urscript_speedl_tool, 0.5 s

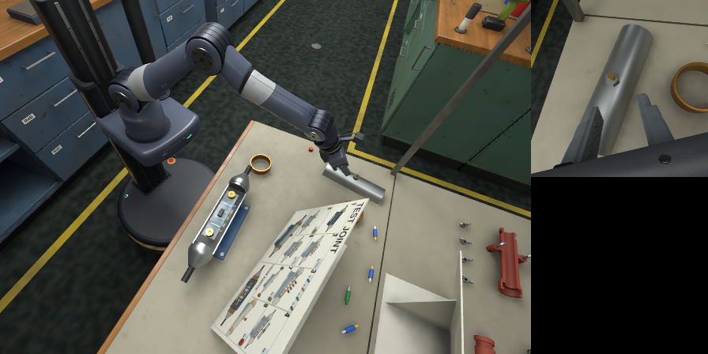R 322 678 512, 61 79 -2, 5 -6 -100, 40. Base. Camera 785, 7 83 56, 100 -8 0

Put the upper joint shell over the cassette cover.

speedl(in_tool([0.066, -0.010, 0.089, 0.00, 0.20, 0.16]), a=5)
rq_move(162)
set_base([0.000, 0.000, 0.000])
